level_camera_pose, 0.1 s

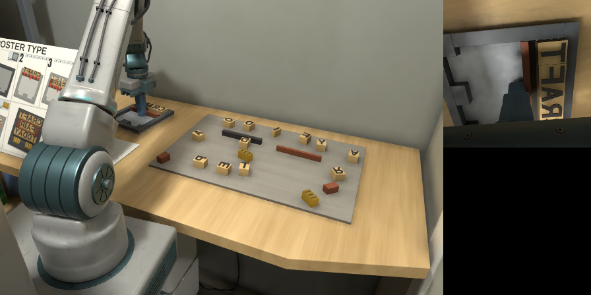R -250 480 1034, 1 100 0, 53 0 85, 0. Base. Camera 503, 1 51 86, 100 -2 0
R438620509501600500553500585000 B500500500

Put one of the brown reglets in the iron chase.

R438620510501600500553500585000
